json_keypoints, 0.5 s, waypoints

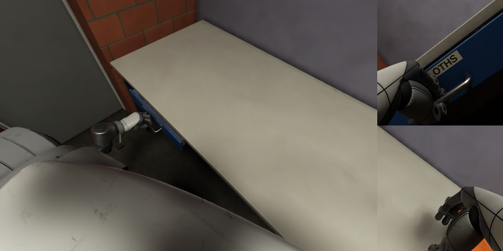R 373 -590 1003, 0 0 -100, 91 -41 0, 46, tips 14 20 134, 25 82 135, 6 82 135, -11 82 131. L 435 414 719, 49 -21 -85, -78 34 -53, 0, tips 18 -46 132, 25 -56 134, 6 -55 133, -11 -55 131. Base. Head 25 58. Camera 114 29 1431, 48 22 -85, 42 -91 0
{"right": {"points": [373.3, -590.2, 1122.9, 342.9, -577.0, 1003.0, 402.6, -604.0, 1002.8], "thumb": [13.5, 19.9, 134.3], "index": [25.0, 81.6, 135.0], "middle": [6.4, 81.6, 135.1], "ring": [-11.5, 82.3, 131.1]}, "left": {"points": [376.3, 439.2, 820.9, 426.9, 417.1, 713.9, 442.4, 410.3, 724.5], "thumb": [18.0, -46.4, 132.1], "index": [24.8, -56.4, 133.6], "middle": [6.4, -55.0, 133.0], "ring": [-11.2, -55.4, 130.6]}, "base": [0.0, 0.0, 0.000], "head": [0.435, 1.011]}

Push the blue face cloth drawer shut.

{"right": {"points": [373.2, -590.1, 1123.0, 342.9, -576.8, 1003.2, 402.4, -603.7, 1002.9], "thumb": [13.4, 20.6, 134.3], "index": [24.9, 80.8, 135.0], "middle": [6.3, 80.9, 135.1], "ring": [-11.4, 81.5, 131.1]}, "left": {"points": [388.4, 433.9, 822.0, 439.0, 412.0, 714.9, 454.6, 405.3, 725.5], "thumb": [18.8, -62.1, 125.2], "index": [23.3, -49.4, 130.7], "middle": [6.2, -54.5, 132.3], "ring": [-11.2, -54.6, 130.2]}, "base": [0.0, 0.2, 0.001], "head": [0.434, 1.011]}
